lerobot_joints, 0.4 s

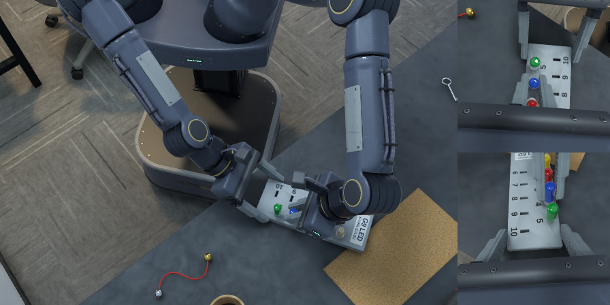R joints -35 76 5 64 39 23 97, 501 321 20, 9 74 -66, 99 -12 0, 84. L joints 35 50 16 58 -4 82 60, 536 375 49, -7 -52 -85, -99 13 1, 15. Torso joints 454. Camera 915 392 974, -45 -16 -88, -25 97 -5
{"right_j1.pos": -34.7, "right_j2.pos": 75.7, "right_j3.pos": 5.3, "right_j4.pos": 64.5, "right_j5.pos": 38.7, "right_j6.pos": 23.3, "right_j7.pos": 97.2, "right_grip.pos": 76, "left_j1.pos": 35.4, "left_j2.pos": 49.6, "left_j3.pos": 16.2, "left_j4.pos": 58.1, "left_j5.pos": -4.0, "left_j6.pos": 81.9, "left_j7.pos": 60.3, "left_grip.pos": 13, "t1.pos": 453.7}

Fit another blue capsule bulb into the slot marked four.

{"right_j1.pos": -34.7, "right_j2.pos": 75.7, "right_j3.pos": 5.3, "right_j4.pos": 64.4, "right_j5.pos": 38.7, "right_j6.pos": 23.4, "right_j7.pos": 97.3, "right_grip.pos": 67, "left_j1.pos": 35.5, "left_j2.pos": 49.9, "left_j3.pos": 16.2, "left_j4.pos": 58.5, "left_j5.pos": -4.1, "left_j6.pos": 80.7, "left_j7.pos": 59.9, "left_grip.pos": 24, "t1.pos": 453.6}
